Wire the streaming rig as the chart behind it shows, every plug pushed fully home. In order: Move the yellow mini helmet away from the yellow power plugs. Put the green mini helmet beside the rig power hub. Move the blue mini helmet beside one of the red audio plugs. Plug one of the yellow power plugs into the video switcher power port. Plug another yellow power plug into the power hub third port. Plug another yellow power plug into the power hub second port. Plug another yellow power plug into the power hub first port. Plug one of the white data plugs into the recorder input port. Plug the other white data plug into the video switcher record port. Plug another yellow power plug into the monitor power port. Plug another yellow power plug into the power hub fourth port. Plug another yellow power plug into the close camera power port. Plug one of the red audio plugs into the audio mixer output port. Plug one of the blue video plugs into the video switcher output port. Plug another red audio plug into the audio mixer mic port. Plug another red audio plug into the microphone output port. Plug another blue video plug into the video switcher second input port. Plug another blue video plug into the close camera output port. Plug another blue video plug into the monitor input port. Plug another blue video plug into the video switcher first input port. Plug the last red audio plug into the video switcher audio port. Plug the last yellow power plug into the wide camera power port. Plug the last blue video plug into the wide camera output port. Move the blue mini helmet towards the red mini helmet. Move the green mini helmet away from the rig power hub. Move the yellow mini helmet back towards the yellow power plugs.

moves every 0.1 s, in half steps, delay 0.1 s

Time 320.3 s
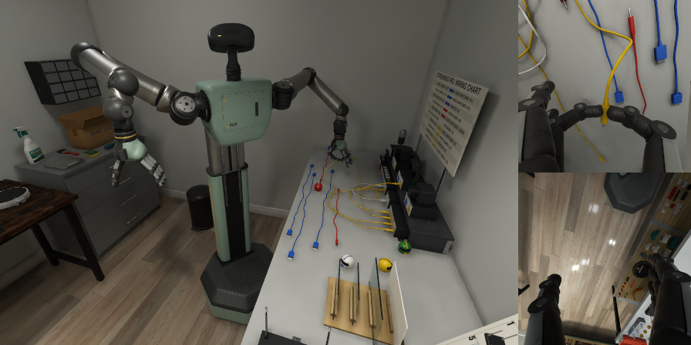C528 R399600428500600500600500510126t500425645i523574647m500574647r477574647e354509484 L617664594506600499426505568003t500512626i523422645m500491629r477422645e570545635

L462486406500526500500e532510479
L464486402496526501500
L468486405493526500500
L472484402492526499500
L476484402492526499500
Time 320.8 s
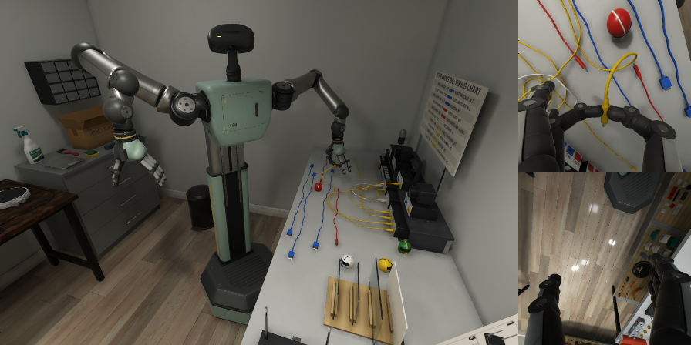C528 R399600428500600500600500510126t500425645i523574647m500574647r477574647e354509484 L607660567506600496446507584003t500512627i523422645m500491629r477422645e579548629

L479486402491526501500
L479486399494526502500
L475486400497526500500
L470486401500526497500
L465486404506526495500m500529471
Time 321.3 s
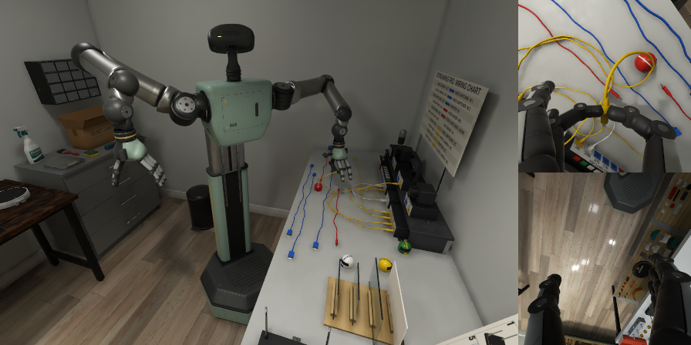C528 R399600428500600500600500510126t500425645i523574647m500574647r477574647e354509484 L600656539505599488468512594003t500512627i523422645m500491629r477422645e593554615

L461486405513526493500
L471488405511524492500e560536364
L502494410510524493500e542520376
L535498418506526495500e526502402
L562500428502526496500
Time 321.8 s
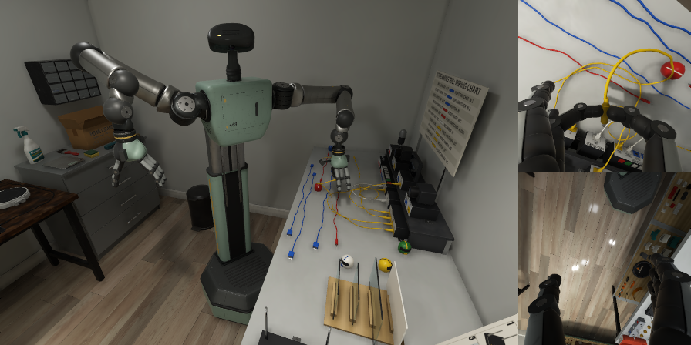C528 R399600427500600500600500510126t500425645i523574647m500574647r477574647e354509484 L593653513508600495492505600003t500512627i523422645m500491629r477422645e609563584

L577502440499526496500
L581504444500526497500
L584504442499526498500
L584504439499526498500
L581504442499522498500
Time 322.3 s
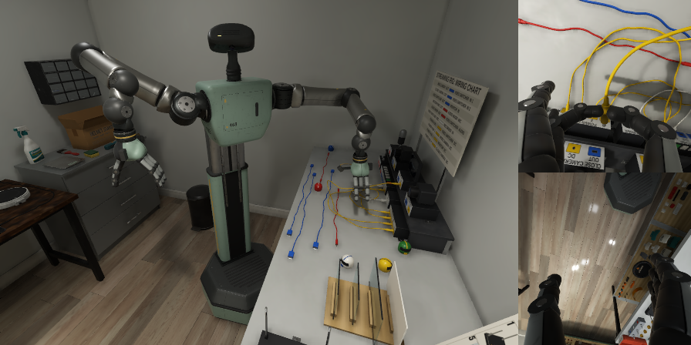C528 R399600428500600500600500510126t500425645i523574647m500574647r477574647e354509484 L614654495510599494518504598003t500512627i523422645m500491629r477422645e612564569

L583504440498516497500
L582510443498510497500t500483490m500529470e498502432
L580520447499506498500e496504422
L570530457
L555540473
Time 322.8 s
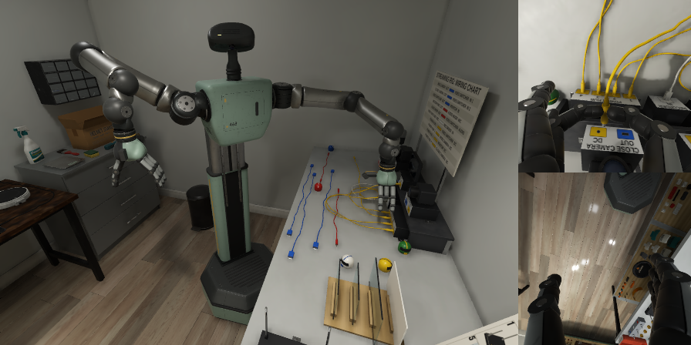C528 R399600428500600500600500510126t500425645i523574647m500574647r477574647e354509484 L637658478510599493531504595003t500512627i523422645m500491629r477422645e612565551

L538542488
L525536494
L513522498
L504508499
hold
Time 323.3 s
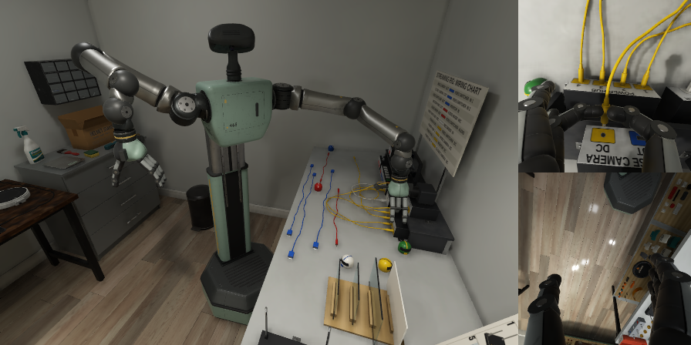C528 R399600427500600500600500510126t500425645i523574647m500574647r477574647e354509485 L647668473510599493531504595003t500512627i523422645m500491629r477422645e609570541

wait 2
L500498503
hold
L498498504t500483491m500529469
L498498504
hold
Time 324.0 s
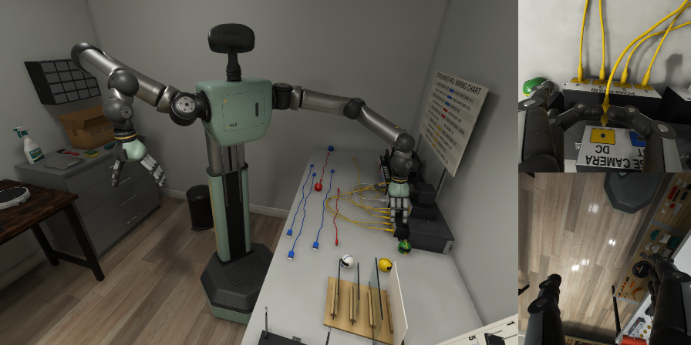C528 R399600427500600500600500510126t500425645i523574647m500574647r477574647e354509485 L647668473511599493531504595003t500512627i523422645m500491629r477422645e609570541

hold
L504496499t500485492m500527471
L509496499502500499500t500488494i500501501m500524476r500501501
L512496496t500491497i500502501m500520481r500502501
L516498496t500495499m500517484
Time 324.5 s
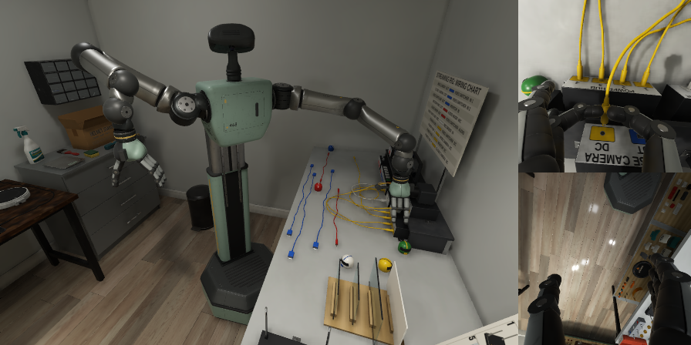C528 R399600428500600500600500510126t500425645i523574647m500574647r477574647e354509485 L649668473511599493531503595003t500512627i523422645m500491629r477422645e609570540

L515498497t500496500i500501500m500515486r500501500
L513498498t500497500m500513487
L515498497i500499499m500512489r500499500
L518498497t500496499m500511490
L519498496m500510492
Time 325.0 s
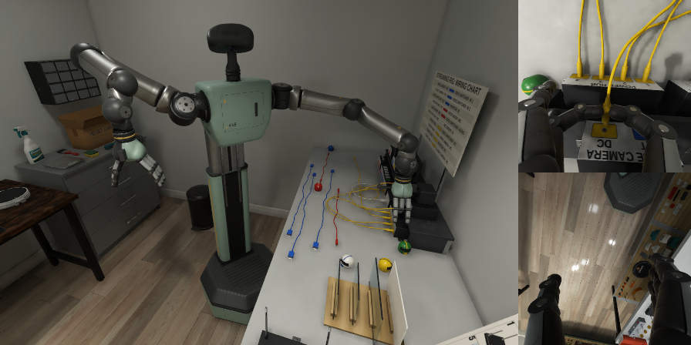C528 R399600428500600500600500510126t500425645i523574647m500574647r477574647e354509484 L650668472510599494534503594005t500515630i523424645m500492628r477424646e608570537

L521498495i500499500m500509493
L521498495496490495500t500494495m500506497
L521496495496488491500
L521494495495488486500t500494496m500506498
L521490495494486485500m500506497
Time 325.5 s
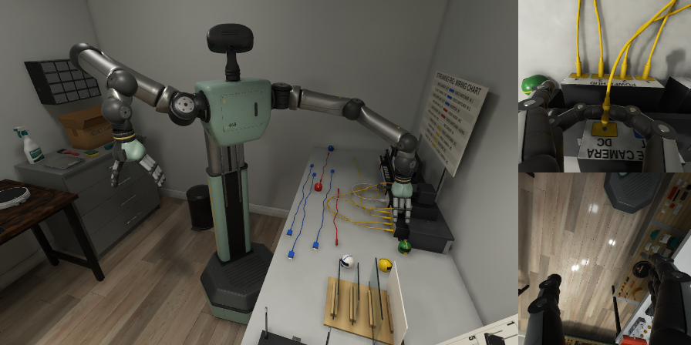C528 R399600427500600500600500510126t500425645i523574647m500574647r477574647e354509484 L651668472513599492537502593005t500514628i523422645m500491628r477424646e608570537

L521490495492486486500t500494497m500508496
L524488495491486484500
L524486495491484487500
L524486495490484490500
L506498501
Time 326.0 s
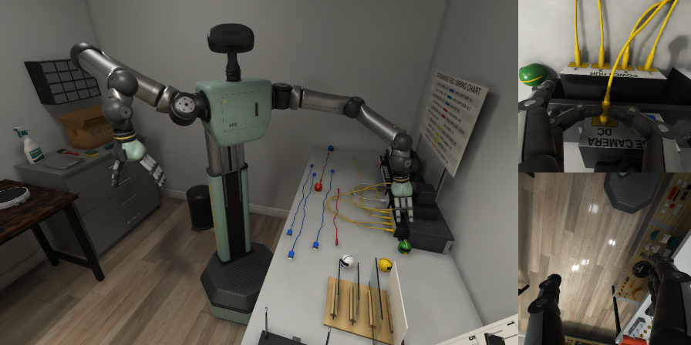C528 R399600427500600500600500510126t500425645i523574647m500574647r477574647e354509484 L654666471523597489534502594005t500513628i523422645m500490630r477423646e610569543

hold
L502496503499496498500
hold
L501498502
Lt500492496i500498499m500512493r500498499
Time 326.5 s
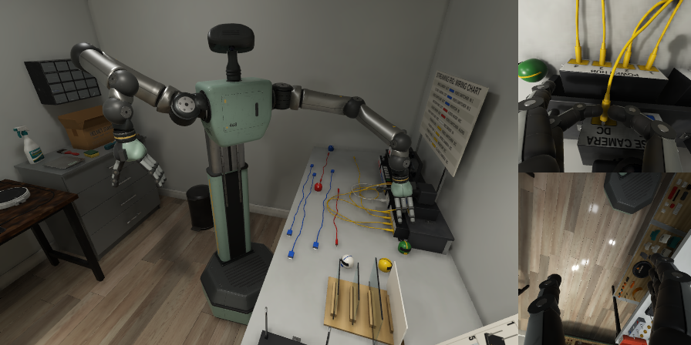C528 R399600427500600500600500510126t500425645i523574647m500574647r477574647e354509484 L654666471525596488532503595005t500513628i523422645m500490630r477423646e610570544

Lt500485491i500495498m500522484r500495497
Lt500479485i500496498m500530473r500496498
L504496502t500479484i500499500m500531472r500499499
L508496501t500479484i500502501m500532471r500502501
L510496500t500479484i500503501
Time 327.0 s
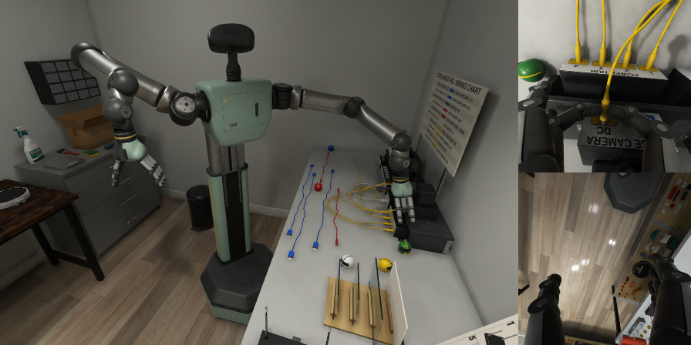C528 R399600428500600500600500510126t500425645i523574647m500574647r477574647e354509484 L654666471525596489532503595004t500512628i523419644m500490630r477420644e610570544

L514496499r500502501
L519496499
L520496498
L520496498
L520494498
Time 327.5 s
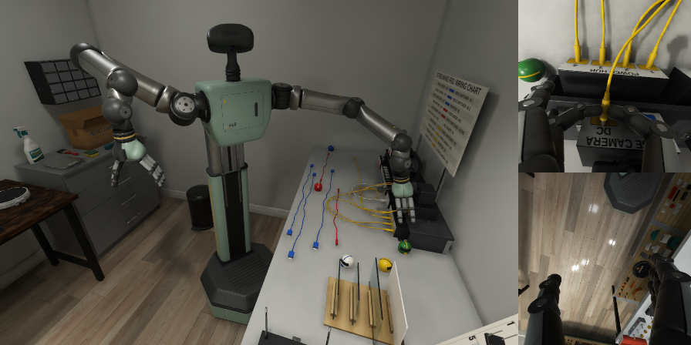C528 R399600428500600500600500510126t500425645i523574647m500574647r477574647e354509484 L655666471525596489532503595004t500512629i523422645m500490630r477422645e610570543

hold
hold
L512494499
L507496500
hold
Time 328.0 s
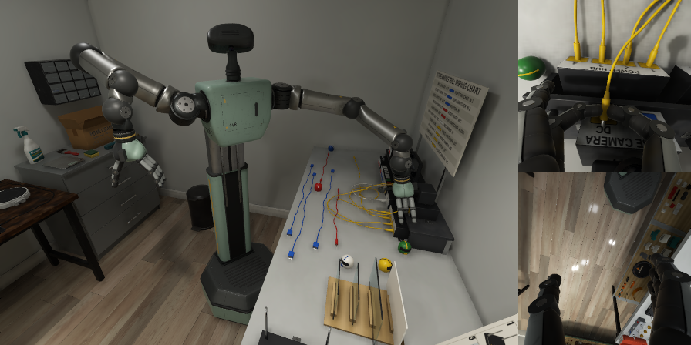C528 R399600427500600500600500510126t500425645i523574647m500574647r477574647e354509484 L655666471526596489532503595004t500512629i523422645m500490630r477422645e610570543

hold
L501498502501498504500
L495498504502498506500
L491500504501500509500
L487502507503500510500
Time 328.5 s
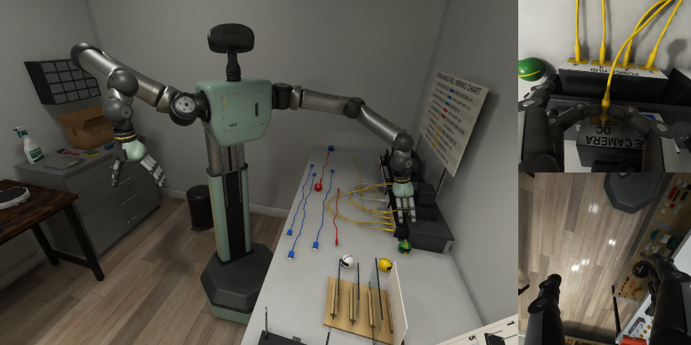C528 R399600427500600500600500510126t500425645i523574647m500574647r477574647e354509484 L654666471523597489531503595003t500511628i523422645m500491630r477422645e610570542

L484502509504500509500
L483500507503500508500
L482500506501500509500
L482500506501500509500
L485500506503500508500
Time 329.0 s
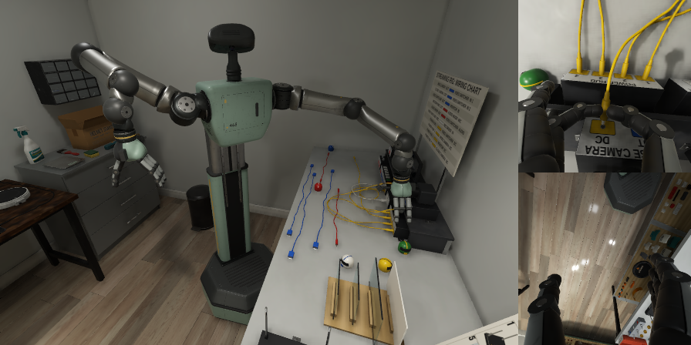C528 R399600428500600500600500510126t500425645i523574647m500574647r477574647e354509485 L650667472515599492531503595003t500511628i523422645m500491630r477422645e609570541

L486500505503500508500
L491500504
hold
hold
hold
L504498499502498506500t500482486i500501501m500528476r500502501
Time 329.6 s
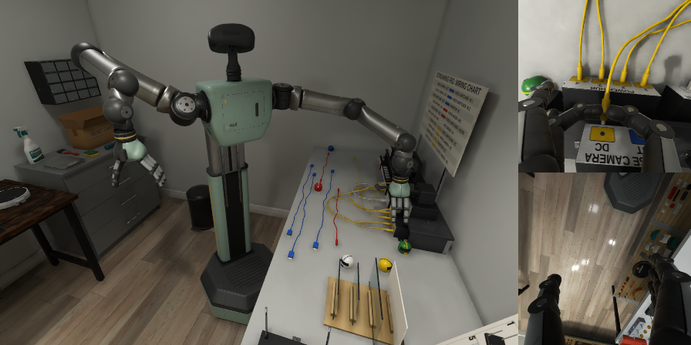C528 R399600427500600500600500510126t500425645i523574647m500574647r477574647e354509485 L648668473511599493531503595003t500511628i523422645m500491630r477422645e609570540

L512496496501494512500t500485489i500502501m500524481
L515494494t500488492m500520486r500502501
L516496496500498503500t500490494m500517489
L513498498t500491495m500515491r500501500
L510498500t500492495i500499500m500514491
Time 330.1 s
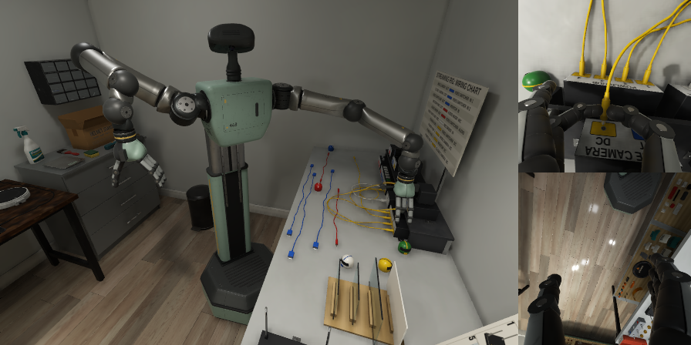C528 R399600427500600500600500510126t500425645i523574647m500574647r477574647e354509484 L651667472505600494529504596003t500512629i523424646m500491630r477423645e607571533

L510500503t500492495m500513492r500499500
L510500503t500493496m500512493
L510500503m500511493
L511500502
L512500503500500500500
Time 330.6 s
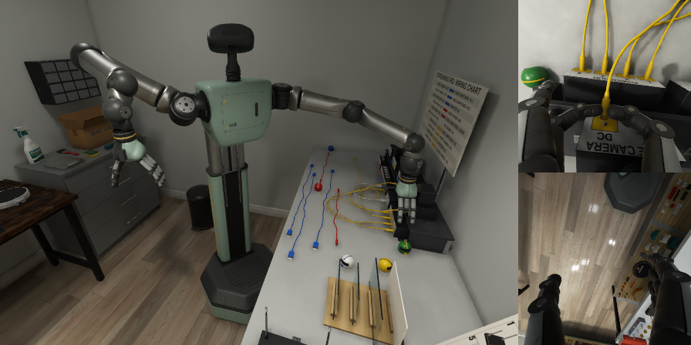C528 R399600427500600500600500510126t500425645i523574647m500574647r477574647e354509484 L653667471507600494528504596004t500512629i523422645m500491631r477422645e606571531

L511498505499502496500t500494496
L507496507498502494500
L505494506497502492500
L505492506495500486500m500510494
L505492504494500485500
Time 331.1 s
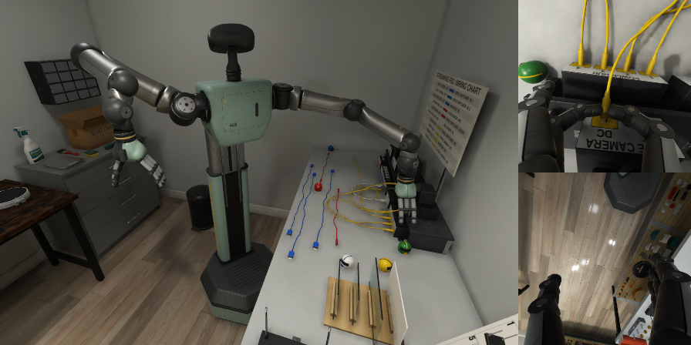C528 R399600427500600500600500510126t500425645i523574647m500574647r477574647e354509484 L654667470515599492528503596004t500512629i523422645m500491631r477422645e608571537

L504492502495500486500
L504494499496498491500
hold
L503498500499500498500
L503496500
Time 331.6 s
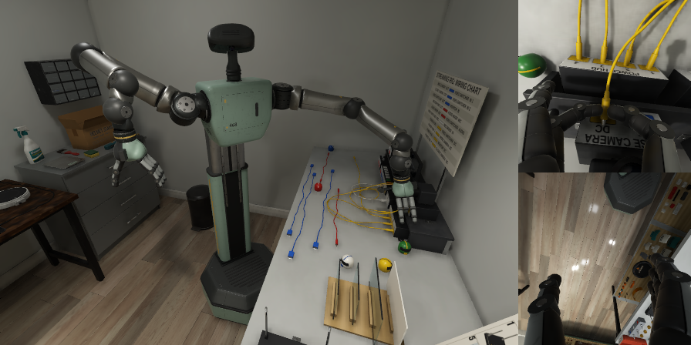C528 R399600428500600500600500510126t500425645i523574647m500574647r477574647e354509484 L655666471525596489528504596004t500512629i523422645m500490631r477422645e610570543

hold
Lt500491495i500498499m500514491r500498499
Lt500485489i500495498m500523482r500496498
Lt500478483i500496498m500531471r500497498
L504494499i500499499r500499499
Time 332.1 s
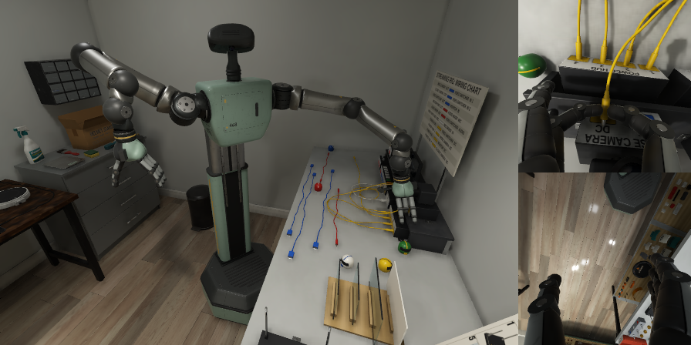C528 R399600428500600500600500510126t500425645i523574647m500574647r477574647e354509484 L655666471526596489528504596004t500512629i523421645m500490631r477421645e610570544

L509494499t500478483m500532470r500502500
L512494496i500502501m500533470r500502501
L515494497i500502501r500502501
L516494496
L518494497
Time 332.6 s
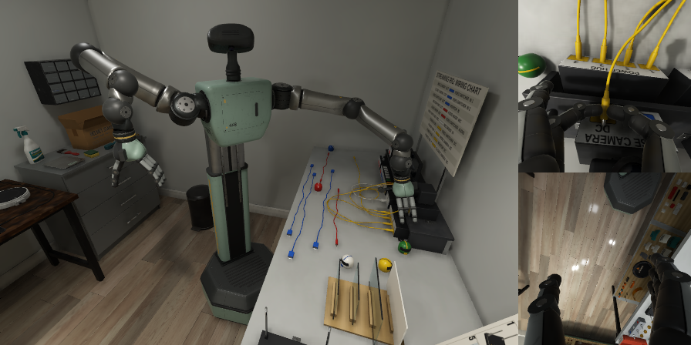C528 R399600428500600500600500510126t500425645i523574647m500574647r477574647e354509484 L655666471525596489529503596004t500512629i523420644m500490631r477421645e610570543

L519494496
L520492498
hold
hold
L509494499
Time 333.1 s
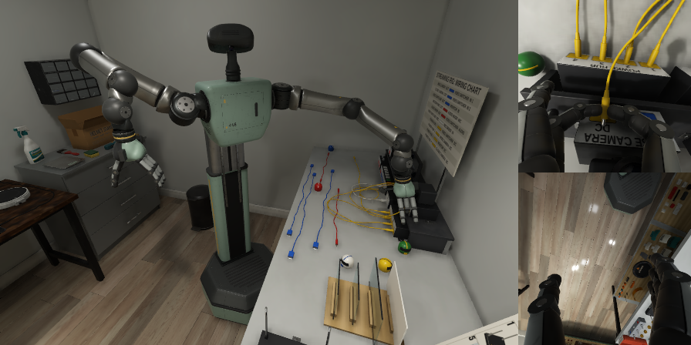C528 R399600427500600500600500510126t500425645i523574647m500574647r477574647e354509484 L656666471526596489529503596004t500512629i523421645m500490631r477422645e609571542

L504496499
hold
hold
hold
hold
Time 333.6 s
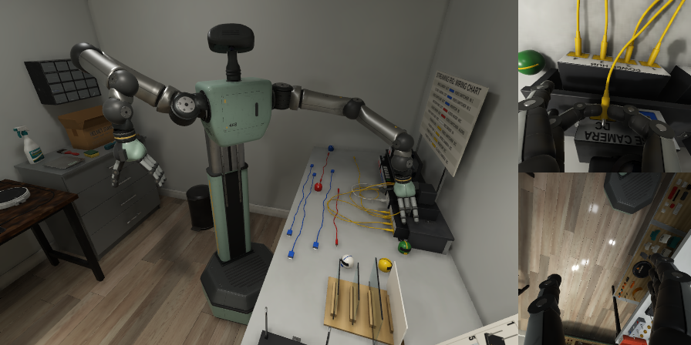C528 R399600427500600500600500510126t500425645i523574647m500574647r477574647e354509484 L657666470526596489528504596004t500512629i523421645m500490631r477422645e610571543

hold
hold
hold
hold
hold
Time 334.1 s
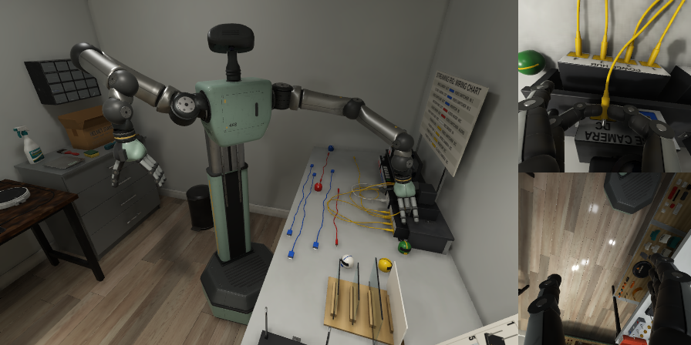C528 R399600427500600500600500510126t500425645i523574647m500574647r477574647e354509484 L657666470526596489528504596004t500512629i523421645m500490630r477422645e610571543

L485480506
L460462509498502501500
L430462501500508503500
L410474488501512504500
L402490470502516506500
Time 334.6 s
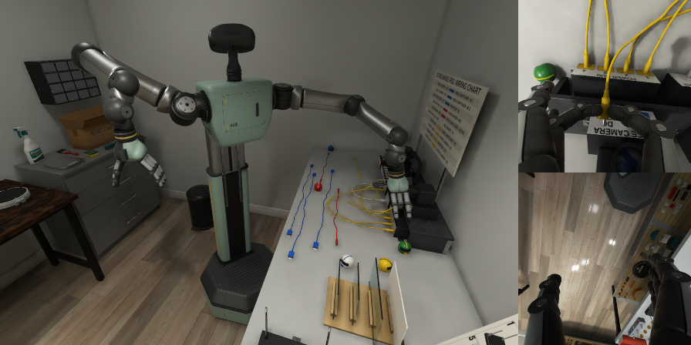C528 R400600428500600500600500510126t500425645i523574647m500574647r477574647e354509484 L646660471525596487532504595003t500512629i523421645m500491630r477422645e611568549

L404508458505518506500e493502463
L407526456505524506500
L416538462504530509500
L430544474507540513500
L448544483508548514500
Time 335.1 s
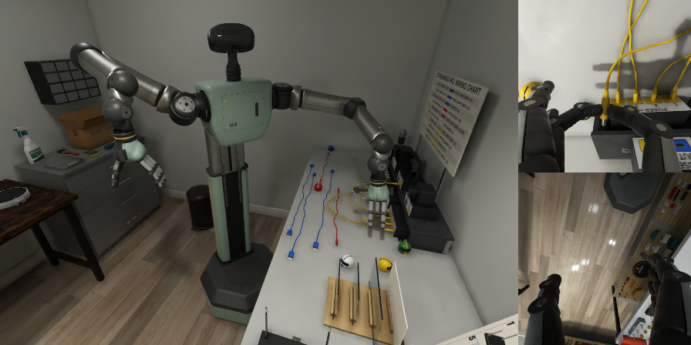C528 R399600427500600500600500510126t500425645i523574647m500574647r477574647e354509484 L620666460515598487553504585003t500512629i523421645m500491630r477422645e609570542

L463542490508552514500
L471542494511556515500
L478542494514556512500
L484544494513552511500
L489550495507536507500
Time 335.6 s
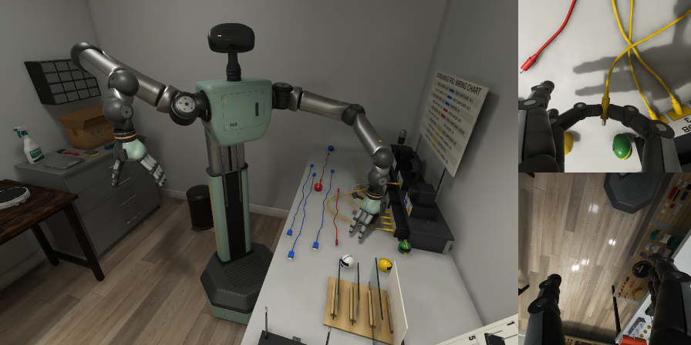C528 R399600428500600500600500510126t500425645i523574647m500574647r477574647e354509484 L611678457498600494588505548004t500512629i523421645m500491630r477422645e605575530

L493554500504520502500e478520462
L496548505
L501532502
L500516503500500500500
L500510503
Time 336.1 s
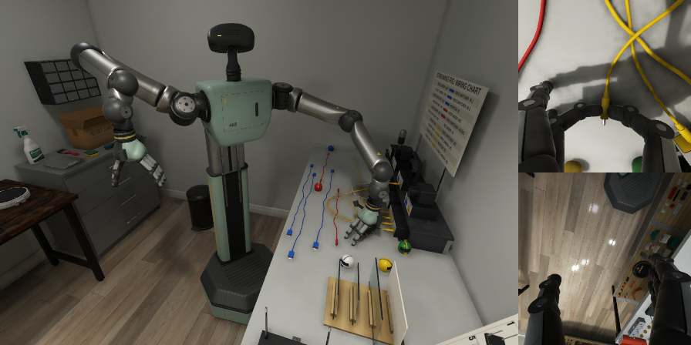C528 R399600428500600500600500510126t500425645i523574647m500574647r477574647e354509485 L610689457494600498593506536003t500512629i523420644m500491630r477420644e600579522

hold
hold
Lt500483487m500526480
L498508504t500494496i500501500m500511494r500501500
Lt500501500i500501500m500501500r500500501
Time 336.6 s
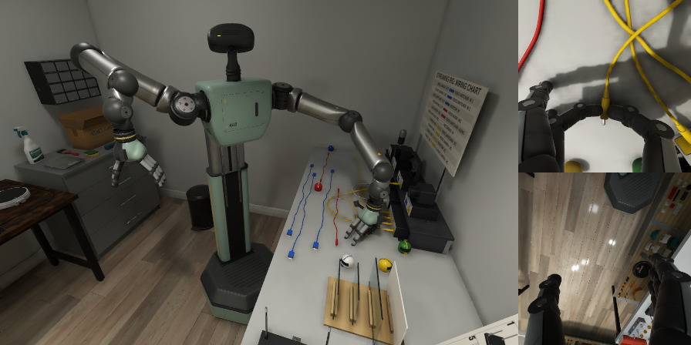C528 R399600427500600500600500510126t500425645i523574647m500574647r477574647e354509484 L610689457493600497593507535003t500512629i523420644m500491630r477420644e600580522

Li500500501m500500501r500500501
Lt500501500i500500501m500500499r500501500
Lt500501500i500501501m500499500
Lt500504500m500497500
Lt500507500i500494496m500493500r500496498
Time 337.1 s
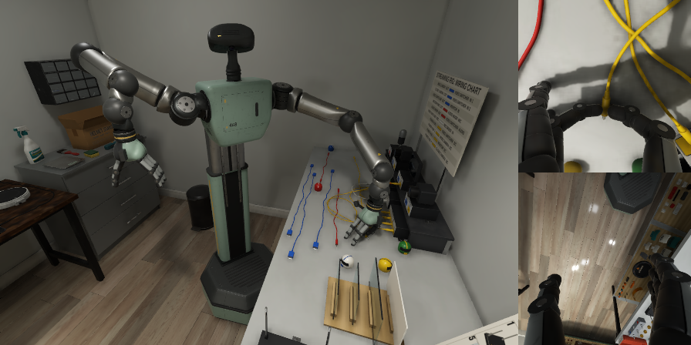C528 R399600427500600500600500510126t500425645i523574647m500574647r477574647e354509484 L610690457493600497593508535006t500513629i523418644m500490631r477418643e600580522

Lt500508500i500490494m500491500r500488493
Li500481487r500486492
Li500483488r500484489
Li500487489r500486489
Li500496496r500493494
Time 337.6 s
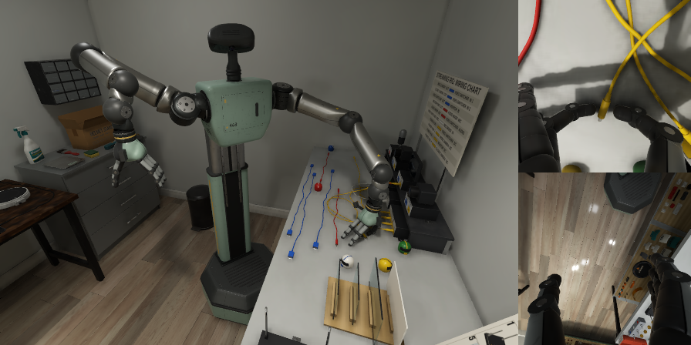C528 R399600427500600500600500510126t500425645i523574647m500574647r477574647e354509484 L610691457494600498593506536022t500521629i523399631m500481631r477402633e600580521

Li500499499r500498498
Li500497497
Li500496496
Li500497497
hold
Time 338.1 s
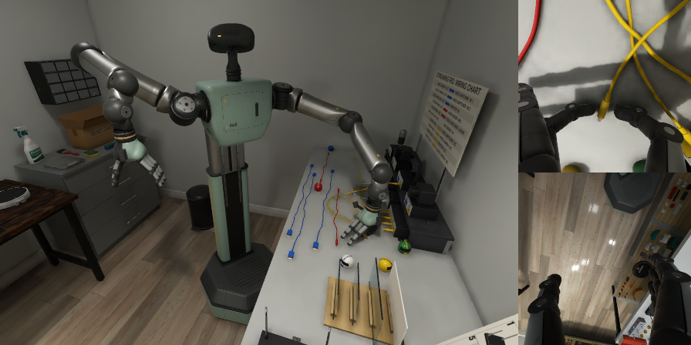C528 R399600427500600500600500510126t500425645i523574647m500574647r477574647e354509485 L610691457495600498593505536024t500522629i523399631m500481631r477398629e600580521

L498496501i500498498
L498486501
L500476503
L501464502
L498460501
L500474503
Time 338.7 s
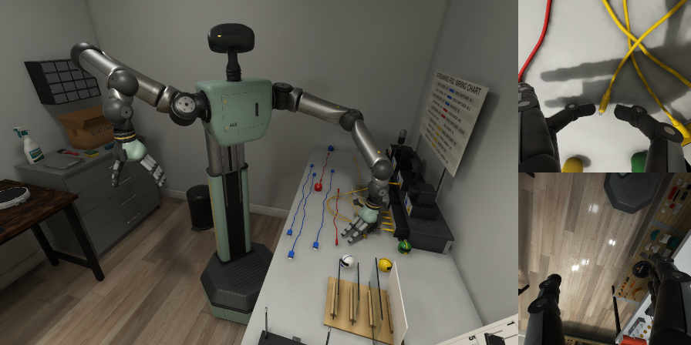C528 R399600427500600500600500510126t500425645i523574647m500574647r477574647e354509485 L610686457495600498593505536024t500522629i523400632m500481631r477398629e601578523

hold
hold
L498498501
L500498503500502500500
L497498507500514500500
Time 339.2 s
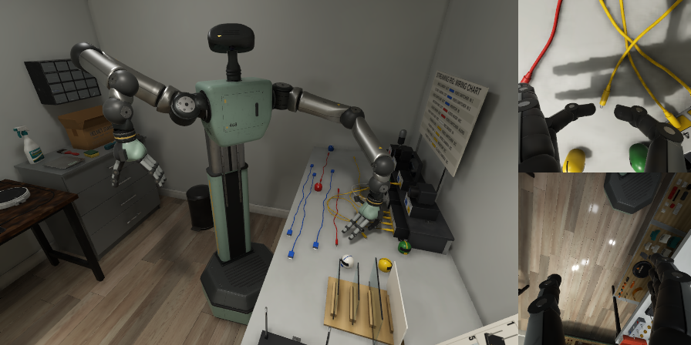C528 R399600427500600500600500510126t500425645i523574647m500574647r477574647e354509484 L610683457495600498593505536024t500522629i523400632m500481631r477398629e602576524

L494498512500524500500
L495500514500528500500
L497500512500526500500
L496498508500516500500
hold
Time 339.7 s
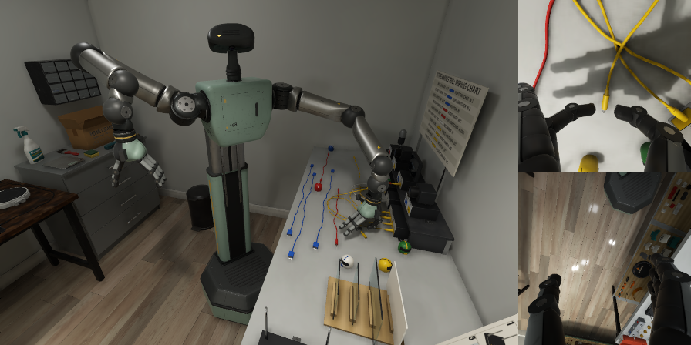C528 R399600427500600500600500510126t500425645i523574647m500574647r477574647e354509485 L609683459495600499599505516024t500522629i523400632m500481631r477398629e603575525

hold
L501520504500500500500
L501538504500502500500
L501540504
L500530503
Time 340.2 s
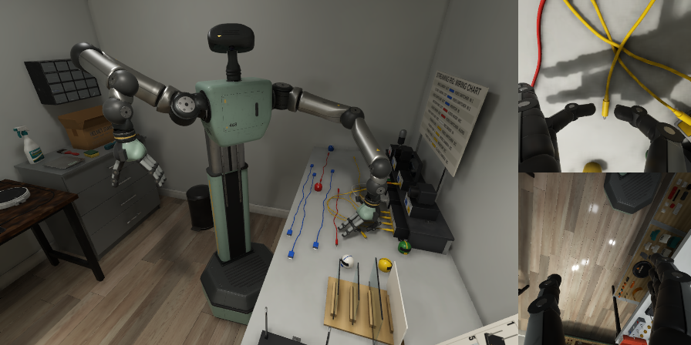C528 R399600427500600500600500510126t500425645i523574647m500574647r477574647e354509484 L609687460495600500599505514024t500522629i523400632m500481631r477398629e602577524

L500518503
L500504503
hold
hold
L497498500
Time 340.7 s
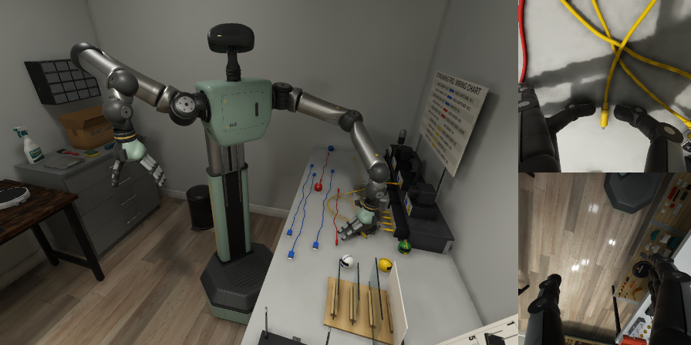C528 R399600427500600500600500510126t500425645i523574647m500574647r477574647e354509484 L609691460495600500599505513023t500521628i523400632m500481631r477398629e601579523

L496496498
L496500498
L498502501t500500501
hold
hold
